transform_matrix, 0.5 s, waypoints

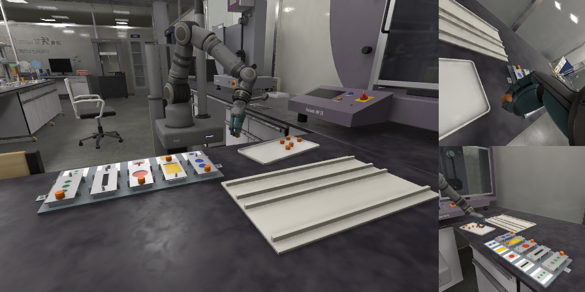R 453 123 875, 5 -5 -100, 66 -75 7, 9, tips 13 29 104, 18 52 105, 4 49 104. Base. Camera 1146 -219 1112, -87 34 -35, 37 93 -1
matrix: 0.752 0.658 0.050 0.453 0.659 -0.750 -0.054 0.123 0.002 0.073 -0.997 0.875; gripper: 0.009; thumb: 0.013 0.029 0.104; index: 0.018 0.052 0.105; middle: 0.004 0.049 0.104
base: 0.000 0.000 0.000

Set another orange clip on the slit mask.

matrix: 0.830 0.556 0.042 0.462 0.558 -0.828 -0.059 -0.019 0.002 0.073 -0.997 0.876; gripper: 0.000; thumb: 0.014 0.037 0.102; index: 0.018 0.045 0.103; middle: 0.004 0.046 0.103
